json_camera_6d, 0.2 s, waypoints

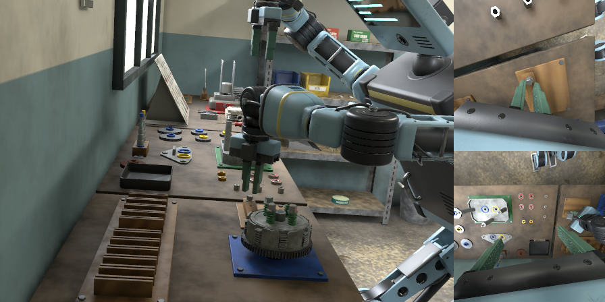R 95 -264 1418, -8 97 24, 27 25 -93, 110. L 58 87 1258, -9 96 25, 89 19 -42, 16. Base. Camera 434, 8 -97 -24
{"right": {"position": [0.095, -0.264, 1.418], "rotation": [0.959, 0.014, 0.282, 0.270, 0.251, -0.930], "gripper": 0.110}, "left": {"position": [0.058, 0.087, 1.258], "rotation": [0.453, -0.185, 0.872, 0.887, 0.190, -0.421], "gripper": 0.016}, "base": [0.000, 0.000, 0.000]}

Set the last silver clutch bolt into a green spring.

{"right": {"position": [0.095, -0.264, 1.418], "rotation": [0.959, 0.014, 0.282, 0.270, 0.251, -0.930], "gripper": 0.110}, "left": {"position": [0.057, 0.093, 1.259], "rotation": [0.454, -0.185, 0.872, 0.887, 0.190, -0.421], "gripper": 0.016}, "base": [0.000, 0.000, 0.000]}
